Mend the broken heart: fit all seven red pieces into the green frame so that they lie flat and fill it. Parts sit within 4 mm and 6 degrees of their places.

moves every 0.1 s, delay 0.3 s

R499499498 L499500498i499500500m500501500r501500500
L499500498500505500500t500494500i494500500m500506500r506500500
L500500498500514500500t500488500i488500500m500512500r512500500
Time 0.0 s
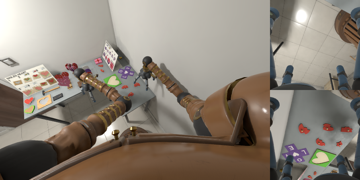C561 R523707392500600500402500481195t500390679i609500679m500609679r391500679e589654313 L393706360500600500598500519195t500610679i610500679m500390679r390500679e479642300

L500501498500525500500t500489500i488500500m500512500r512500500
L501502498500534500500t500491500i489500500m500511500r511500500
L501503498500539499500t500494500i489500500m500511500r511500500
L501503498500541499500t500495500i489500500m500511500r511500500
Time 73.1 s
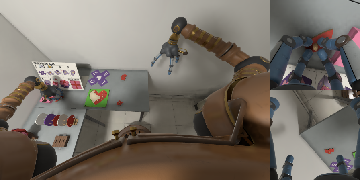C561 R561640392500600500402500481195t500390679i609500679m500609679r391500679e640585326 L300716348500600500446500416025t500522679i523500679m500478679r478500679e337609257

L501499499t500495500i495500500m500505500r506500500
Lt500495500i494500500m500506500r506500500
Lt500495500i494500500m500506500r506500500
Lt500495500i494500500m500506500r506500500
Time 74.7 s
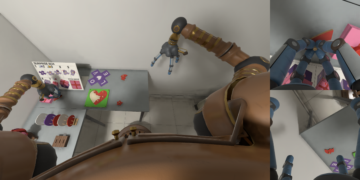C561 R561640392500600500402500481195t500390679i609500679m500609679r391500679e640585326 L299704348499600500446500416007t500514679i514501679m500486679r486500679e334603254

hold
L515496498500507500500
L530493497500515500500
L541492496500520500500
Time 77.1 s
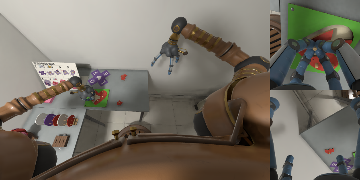C561 R560640392500600500402500481195t500390679i609500679m500609679r391500679e640585326 L389711342500600500417500555008t500514679i514500679m500486679r487500679e335603261

hold
hold
hold
L499500499
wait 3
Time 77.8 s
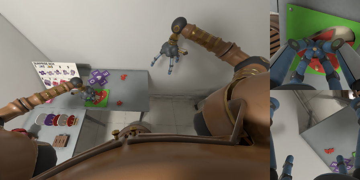C561 R560640392500600500402500481195t500390679i609500679m500609679r391500679e640585326 L389711343500600500417500556008t500514679i514500679m500486679r487500679e335603261

L500501498500501500500
L500503498
L500504499
L500503499
L500503499
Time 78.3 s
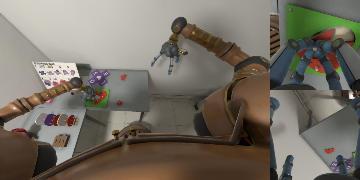C561 R560640392500600500402500481195t500390679i609500679m500609679r391500679e640585326 L389712342500600499417500556008t500514679i514500679m500486679r487500679e335604261

L500503499
L501502497
L502502496501499500500
L502501495501498500500
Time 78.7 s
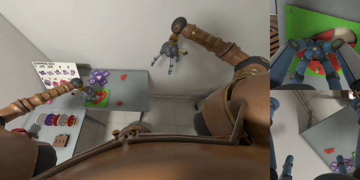C561 R560640392500600500402500481195t500390679i609500679m500609679r391500679e640585326 L389714342500600499417500556008t500514679i514500679m500486679r487500679e336605261

L501501495
hold
L500501499
hold
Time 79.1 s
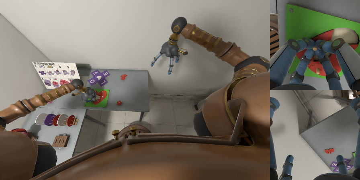C561 R560640392500600500402500481195t500390679i609500679m500609679r391500679e640585326 L389715341500600500416500555008t500514679i514500679m500486679r487500679e336606260

hold
Lt500496498i494500497m500506497r506501497
Lt500499499i498500499m500502499r502500499
Lt500501500i501500500m500499500r499500500
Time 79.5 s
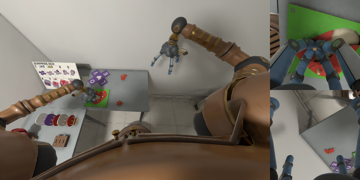C561 R560640392500600500402500481195t500390679i609500679m500609679r391500679e640585326 L389715341500600500416500555010t500515679i514500679m500485679r485500679e336606260

Lt500501500i502500500r499500500
Lt500502500i502500500m500498500r498500500
Lt500502500i503500500m500497500r497500500
Lt500506500i506500500m500493500r493500500
Lt500506500i507500500m500491500r491500500
Lm500494500r494500500
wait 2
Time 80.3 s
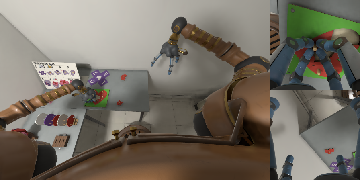C561 R560640392500600500402500481195t500390679i609500679m500609679r391500679e640585326 L389715341500600500416500555020t500520679i519500679m500480679r480500679e336606260

Lm500501500
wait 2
L500488499
L501476500500499500500
L506466505500497500500
L513462512500496500500
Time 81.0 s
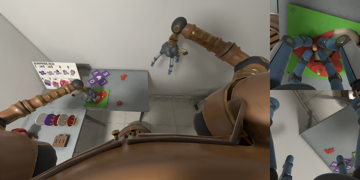C561 R561640392500600500402500481195t500390679i609500679m500609679r391500679e640585326 L390713341500600500416500555024t500522679i522500679m500478679r477500679e335605259

L523470522499495500500e507493531
L531480531499494500500e514499542
L535486535500493500500e519503546
L536488535500493500500
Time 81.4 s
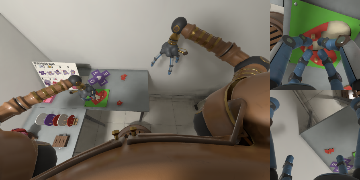C561 R561640393500600500402500481195t500390679i609500679m500609679r391500679e640585326 L393700345500600501414500551024t500522679i523500679m500478679r477500679e335600266

L535490535500494500500
L536492535501494500500
L536493534501494500500
L535493535501494500500e530500541
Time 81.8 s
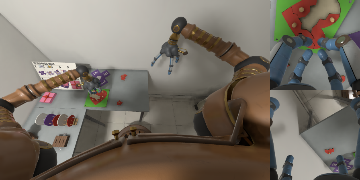C561 R560640392500600500402500481195t500390679i609500679m500609679r391500679e640585326 L409694360500600499409500542024t500522679i523500679m500478679r477500679e344601285

L535493535501494500500
L535494535501494500500
L535494535501493500500
L535494535501493500500
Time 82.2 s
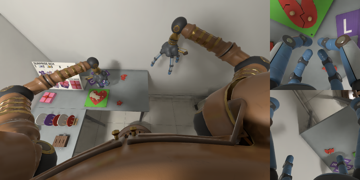C561 R560640392500600500402500481195t500390679i609500679m500609679r391500679e640585326 L424691376500600499406500533024t500522679i523500679m500478679r477500679e357602303

L535494535501494499500r501500500e540497534
L535495535501494499500e541495532
L534497535502494500500e545496531
L534499534502494500500
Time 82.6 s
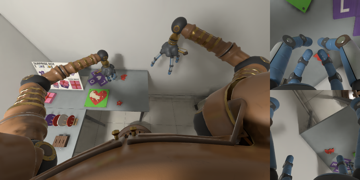C561 R560640392500600500402500481195t500390679i609500679m500609679r391500679e639585325 L440689392500600499403500523024t500522679i523500679m500478679r477500679e374602317

L531499532501494500500
L526500527501495500500
L520499521502497500500
L514499515502498500500
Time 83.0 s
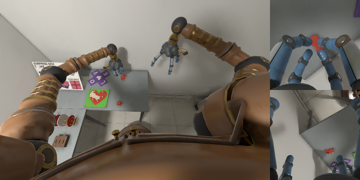C561 R560641392500600500402500481195t500390679i609500679m500609679r391500679e639585325 L456688408500600499401500514024t500522679i523500679m500478679r478500679e393600329

L506499508
hold
hold
L499499498
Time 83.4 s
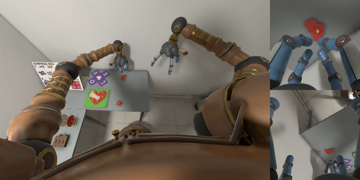C561 R560641392500600500402500481195t500390679i609500679m500609679r391500679e639585325 L464689417500600499400500509024t500522679i523500679m500478679r478500679e404600333

hold
hold
L497512499
L495526499e510510499
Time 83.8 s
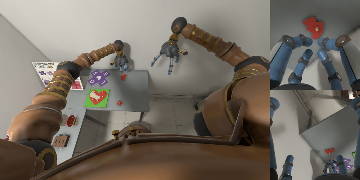C561 R560640392500600500402500481195t500390679i609500679m500609679r391500679e639585325 L464689417500600500400500509024t500522679i523500679m500478679r478500679e404600333

L494537498e513515498
L494540498e515518497
L495538498e517518497
L497532499e518515498
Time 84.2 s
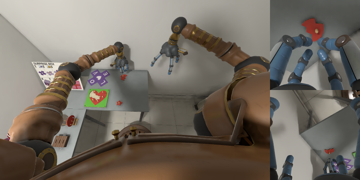C561 R560640392500600500402500481195t500390679i609500679m500609679r391500679e639585325 L463696417500600499400500509024t500522679i523500679m500478679r478500679e406604333

L499524499e516510499
L499517498
L499507498
L499501498
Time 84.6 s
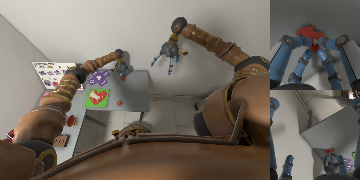C561 R560641392500600500402500481195t500390679i609500679m500609679r391500679e639585325 L462713417500600499400500509024t500522679i523500679m500478679r478500679e412610331

hold
hold
hold
hold
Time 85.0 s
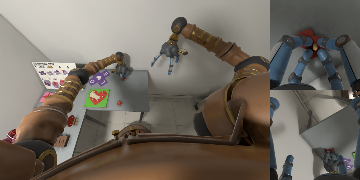C561 R560640392500600500402500481195t500390679i609500679m500609679r391500679e639585325 L461716417500600500400500509024t500522679i523500679m500478679r478500679e412611331

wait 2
L499498498
hold
L499499498
hold
Lt500495500i495500500m500505500r505500500
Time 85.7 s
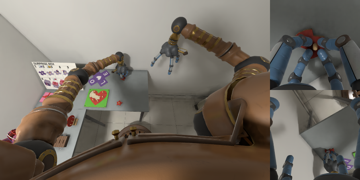C561 R560640392500600500402500481195t500390679i609500679m500609679r391500679e639585325 L461716417500600500400500509024t500522679i523500679m500478679r478500679e412611331

hold
Lt500495500i495500500m500505500r505500500
Lt500495500i494500500m500506500r506500500
Lt500495500i494500500m500505500r506500500
Lt500495500i494500500m500506500r506500500
Lt500499499i494500499m500502499r502500499
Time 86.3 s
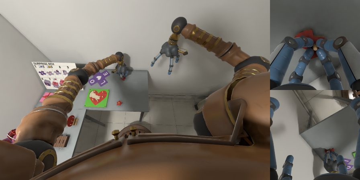C561 R560640392500600500402500481195t500390679i609500679m500609679r391500679e639585325 L461716417500600500400500509015t500517679i518500679m500483679r483500679e412611331

Lt500497498i495500497m500505497r505500497
Lt500494496i491500494m500509494r509500494
hold
L500495498r509500495
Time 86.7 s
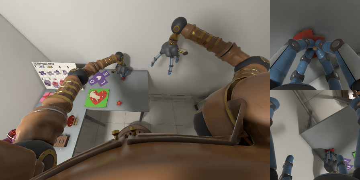C561 R560640392500600500402500481195t500390679i609500679m500609679r391500679e639585325 L461716417500600500400500509009t500514680i514500680m500485680r486500680e412611331

L500488498m500508496
L499478499
L499468499
L499471499
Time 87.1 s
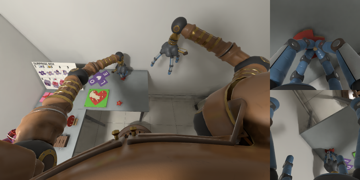C561 R560641392500600500402500481195t500390679i609500679m500609679r391500679e639585325 L462714417500600500400500509007t500513679i513501679m500486679r486500679e411610331

L499486498
hold
hold
hold
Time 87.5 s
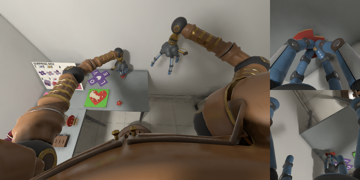C561 R560640392500600500402500481195t500390679i609500679m500609679r391500679e639585325 L461704417500600500400500509007t500513679i513500679m500486679r486500679e406607332

hold
L488496490500495500500
L476494481500490500500e471500490
L466493474500487499500
